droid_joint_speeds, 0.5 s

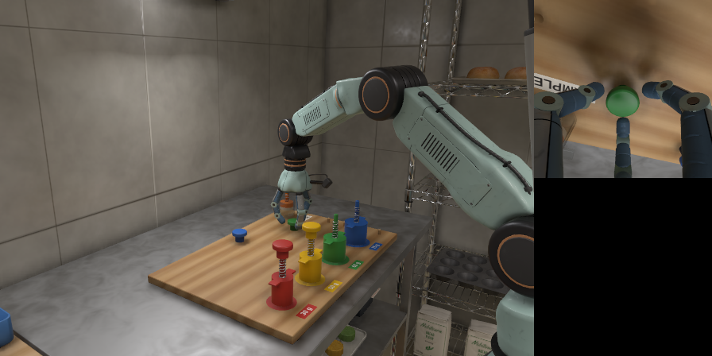R joints 18 38 68 3 64 -103, 566 -183 51, -1 0 -100, 10 99 0, 51, tips 0 -33 146, 29 17 147, -29 17 147. Torso joints 160. Base. Camera -92 721 477, 62 -74 -26, -76 -64 0

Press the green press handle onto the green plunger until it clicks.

[0.00, 0.00, 0.00, 0.00, 0.00, 0.00, 0.84, 0.000, 0.019, 0.003, -0.018, -0.011, 0.000, 0.019, -0.011, 0.000, 0.000, 0.000, 0.000, 0.000]
